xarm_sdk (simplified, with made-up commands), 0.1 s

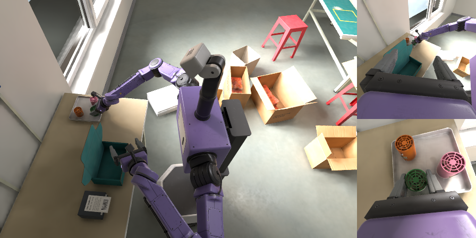R 637 -401 840, 69 -13 -71, -18 -98 0, 49. L 379 95 1243, 37 -84 -40, -93 -35 -15, 94. Base. Camera 274 530 2061, -13 -55 -82, -99 12 7
right.set_servo_cartesian([636.6, -401.5, 839.7, 179.6, -45.0, -10.4])
right.set_gripper_position(445)
left.set_servo_cartesian([378.9, 94.8, 1243.4, -159.9, -65.0, -87.9])
left.set_gripper_position(850)
base.move(0.0, 0.0, 0.0)

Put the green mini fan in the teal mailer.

right.set_servo_cartesian([636.6, -401.8, 839.7, 179.6, -45.0, -10.4])
right.set_gripper_position(425)
left.set_servo_cartesian([378.9, 94.9, 1243.3, -159.9, -65.0, -87.9])
